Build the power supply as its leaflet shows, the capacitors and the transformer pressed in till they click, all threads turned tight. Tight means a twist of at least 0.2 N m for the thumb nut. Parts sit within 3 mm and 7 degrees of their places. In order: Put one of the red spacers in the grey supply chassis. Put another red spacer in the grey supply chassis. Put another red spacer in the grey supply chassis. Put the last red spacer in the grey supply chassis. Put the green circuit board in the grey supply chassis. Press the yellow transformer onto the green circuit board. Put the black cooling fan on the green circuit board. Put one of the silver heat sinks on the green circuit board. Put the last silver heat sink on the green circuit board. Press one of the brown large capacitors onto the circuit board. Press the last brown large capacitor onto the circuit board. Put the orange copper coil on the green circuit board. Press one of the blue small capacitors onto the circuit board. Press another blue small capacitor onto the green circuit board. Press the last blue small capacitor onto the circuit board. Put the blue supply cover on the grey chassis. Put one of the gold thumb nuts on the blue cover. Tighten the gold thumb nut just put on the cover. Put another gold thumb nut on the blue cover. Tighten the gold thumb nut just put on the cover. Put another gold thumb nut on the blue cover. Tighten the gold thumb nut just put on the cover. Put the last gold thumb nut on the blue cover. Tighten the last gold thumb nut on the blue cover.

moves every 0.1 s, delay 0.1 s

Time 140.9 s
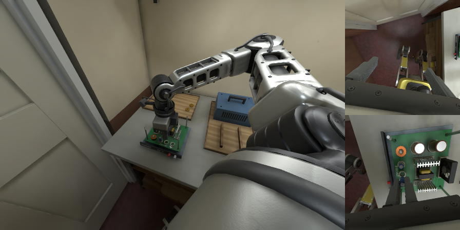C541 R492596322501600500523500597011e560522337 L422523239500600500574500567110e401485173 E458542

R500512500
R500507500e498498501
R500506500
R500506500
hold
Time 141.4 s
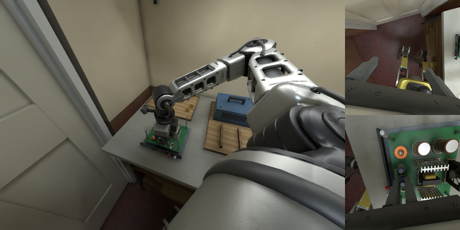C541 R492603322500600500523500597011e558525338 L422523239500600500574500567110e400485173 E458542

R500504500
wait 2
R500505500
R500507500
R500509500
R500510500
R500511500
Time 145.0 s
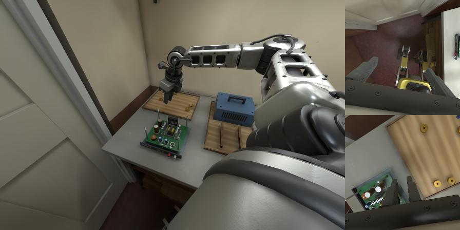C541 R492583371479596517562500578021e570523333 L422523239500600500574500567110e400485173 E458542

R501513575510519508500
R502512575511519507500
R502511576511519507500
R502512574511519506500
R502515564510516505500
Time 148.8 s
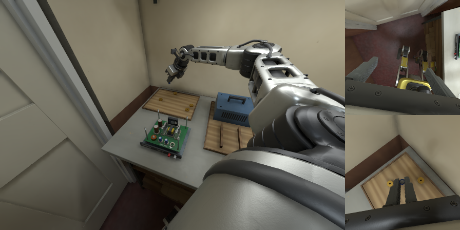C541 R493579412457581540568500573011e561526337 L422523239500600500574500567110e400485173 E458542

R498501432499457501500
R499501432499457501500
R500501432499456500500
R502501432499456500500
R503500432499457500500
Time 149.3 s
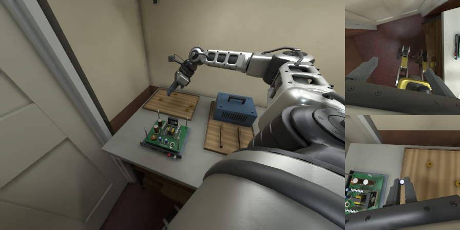C541 R493579377442581498496500600011e578530329 L422523239500600500574500567110e400485173 E458542

R503500432499457500500
R504500433499457500500
R505501433499456500500
R506501434499457500500e493497505 Le501500500
R506500439499460500500e491496506
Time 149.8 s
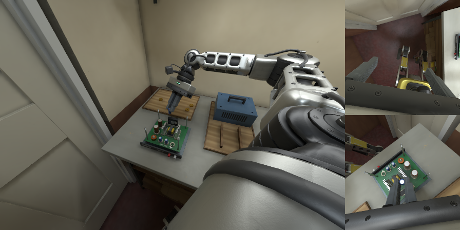C541 R496579341460581457427500568011e580530328 L422523239500600500574500567110e400485173 E458542

R506500447499464500500e489497507
R505501460499472500500
R503501475499482500500
R502500487500491500500
R500500495500497500500
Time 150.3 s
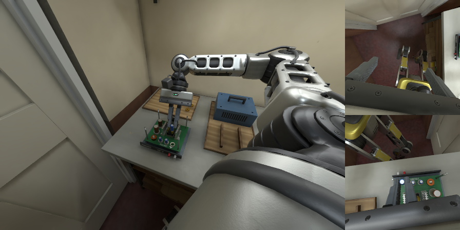C541 R498579319486581443403500524011e575529331 L422523239500600500574500567110e401485173 E458542

hold
hold
R500507501
R500516500
R500527500
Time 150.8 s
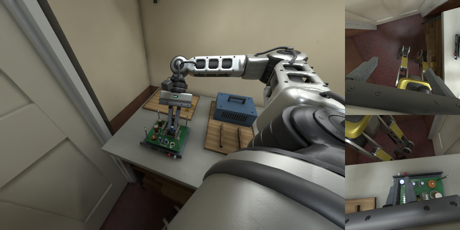C541 R498581319487581443403500523011e575529331 L422523239500600500574500567110e401485173 E458542

R500535500
R500537500
R500535501
R501524500
R500513500
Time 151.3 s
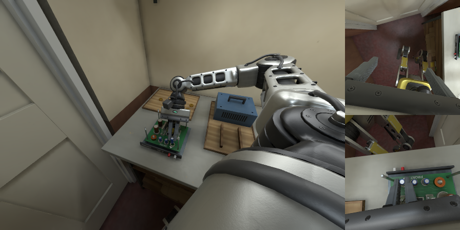C541 R498598319487581442403500522011e573533332 L422523239500600500574500567110e401485173 E458542

R500507500
R500506500
R500505500
R500505500
hold
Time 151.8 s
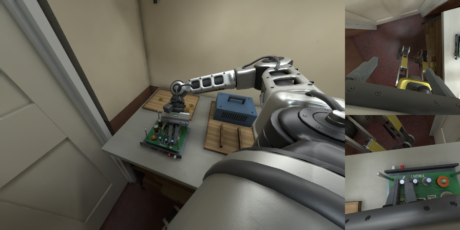C541 R498601319487581442403500523011e572534333 L422523239500600500574500567110e401485173 E458542

hold
R499506500
R499509499
R499510498
R499510497
hold
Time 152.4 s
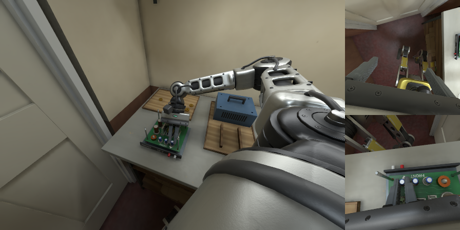C541 R498602319487581442403500522011e571535333 L422523239500600500574500567110e400485173 E458542

hold
R499505499
R500501500
R500500501
R500500501500500500510
R499500501500500500506
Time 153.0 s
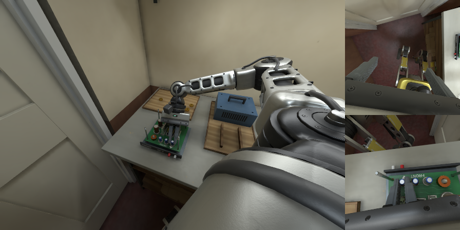C541 R498602319487581442403500522011e572535333 L422523239500600500574500568110e401485173 E458542

hold
hold
R500499500
R500496500
R500490500
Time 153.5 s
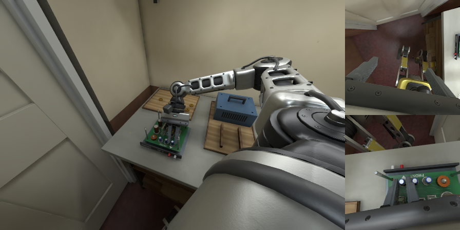C541 R498602319487581442403500522017e572535333 L422523239500600500574500567110e401485173 E458542

R500476500e504491499
R500462499
R500454500
R500454500
R500463500
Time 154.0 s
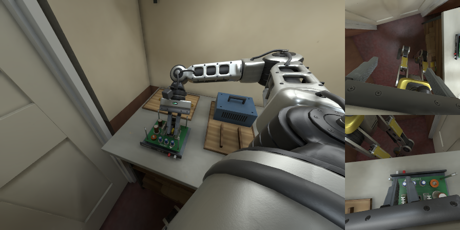C541 R498584319487581443403500523017e574531332 L422523239500600500574500567110e401485173 E458542

R500476499
R500488499
R500496500500500500500
hold
hold
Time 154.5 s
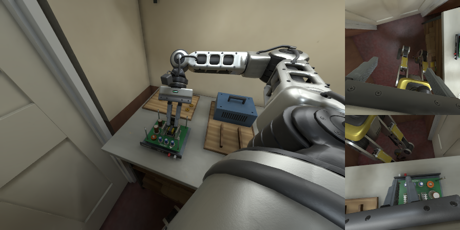C541 R498575319487581443403500523017e575529331 L422523239500600500574500567110e401485173 E458542

B500500495
B500500481
B500500463
R501501501 L501500501 B500500449
B500500446
R501500500 B500500453
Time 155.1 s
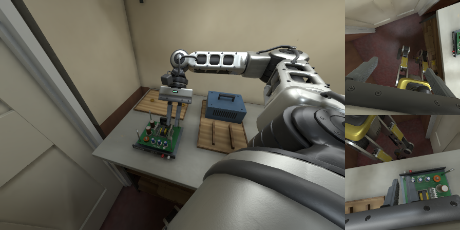C541 R498575319487581443403500523017e578529330 L422523239500600500574500567110e400485175 E458542

B500500469
hold
R498500500 L499500499
hold
hold
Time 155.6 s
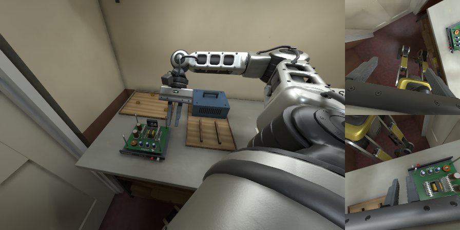C541 R498575319487581443403500523017e575529331 L422523240500600500574500568110e401485173 E458542

hold
R503500505502503500509
R508501512505507499500
R516501523509514497500
R523502533512521495500
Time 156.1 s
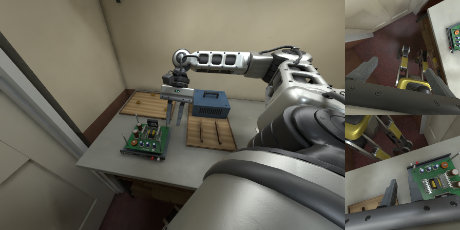C541 R500576321485583446404500527026e577529330 L422523239500600500574500567110e401485173 E458542

R532502544515527492500
R539502553518531488500
R543502557518534485500
R545502557516535483500
R546502556514535481500
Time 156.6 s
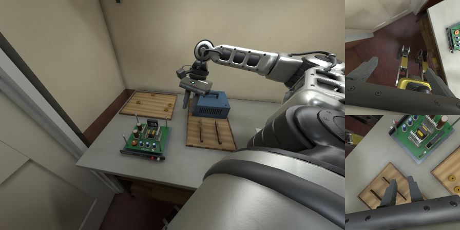C541 R517576345482596481429501571026e590530320 L422523239500600500574500567110e401485173 E458542

R547501555512535479500
R548500554509535477500
R547500551506534477500
R540500543503530480500
R532500534501524483500e476494518 Le500500499
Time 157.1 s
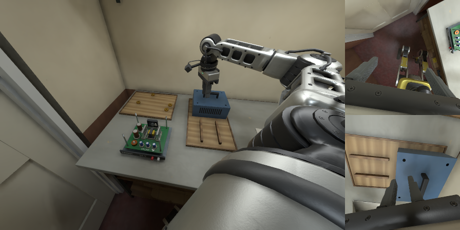C541 R542577374515599501486501599026e586530324 L422523239500600500574500567110e401485173 E458542

R522500523500516488500
R514498515500510492500
hold
R501500502
hold
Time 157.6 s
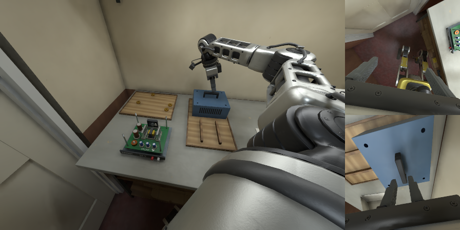C541 R553576385533594494515501599026e577528330 L422523239500600500574500567110e401485173 E458542

hold
R499507501
R498514502
R498520502
R499521501
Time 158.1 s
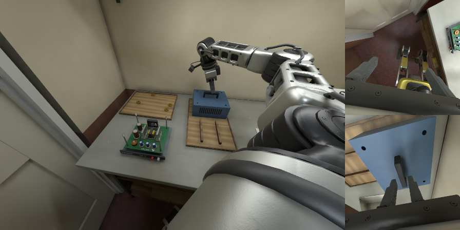C541 R553579386534594495514500599026e577528330 L422523239500600500574500567110e401485173 E458542

R500516500501500500500
R499508500
hold
hold
R500500500500500500474
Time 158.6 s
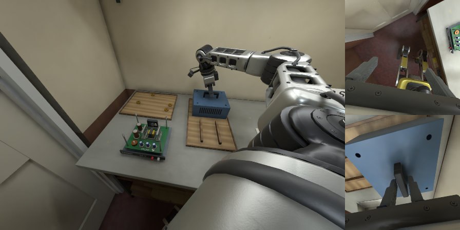C541 R553586386534594496514500599026e577530330 L422523239500600500574500567110e401485173 E458542

hold
hold
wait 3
R500496500
R500490500
R500473500
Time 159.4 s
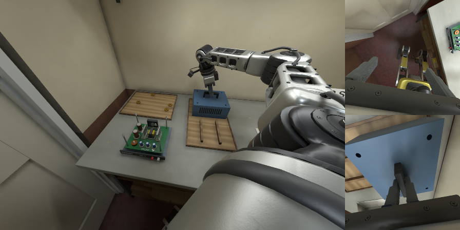C541 R553586386534594495514500599014e577530330 L422523239500600500574500567110e401485173 E458542

R499457499
R496449497
R491450495e494485502
R476460485e493476501
R458473472e492475501
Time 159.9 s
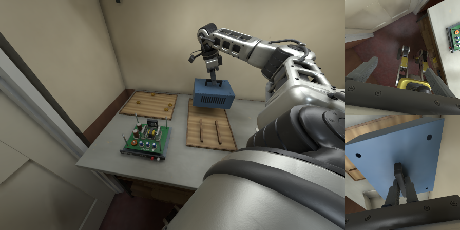C541 R551565385534594496514500599014e576525330 L422523239500600500574500567110e401485173 E458542

R446485463e486477504
R441494460500501500500
R440499459
R439500459e468482509
R438500458e462478508
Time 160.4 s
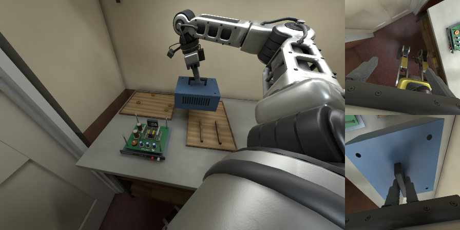C541 R524558366534594496515499599014e568515333 L422523239500600500574500567110e401485173 E458542

R438499458e458481507
R439500458e454486506
R439500459e449488504
R440500460499501501500e447489501
R442500461e447491497
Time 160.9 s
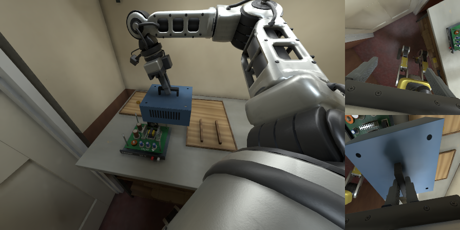C541 R492558345534594496515499599014e545505336 L422523239500600500574500567110e401484173 E458542

R454500469
R469500479
R484500489
R494500496500500500500
hold
